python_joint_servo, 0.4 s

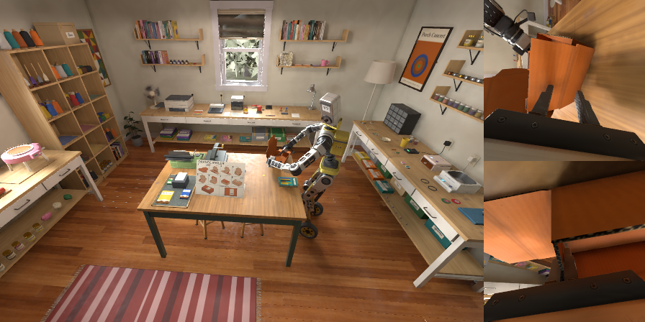R joints 52 38 -88 105 20 -66 77, 475 -125 32, 58 4 -81, -7 100 -1, 2. L joints 43 51 -64 84 122 -53 5, 462 147 89, 8 -83 -55, -1 55 -83, 42. Torso joints 432. Base. Camera -3 1769 1234, 37 -74 -56, -89 -45 0
right.servo_j([0.905, 0.663, -1.531, 1.829, 0.342, -1.158, 1.347])
right.gripper.move(0.002)
left.servo_j([0.757, 0.882, -1.109, 1.459, 2.122, -0.923, 0.086])
left.gripper.move(0.042)
torso.move(0.432)
base.move(0.000, 0.000, 0.000)

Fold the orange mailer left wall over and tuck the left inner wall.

right.servo_j([0.888, 0.660, -1.543, 1.815, 0.313, -1.147, 1.360])
right.gripper.move(0.003)
left.servo_j([0.837, 0.886, -1.285, 1.687, 1.696, -0.614, 0.537])
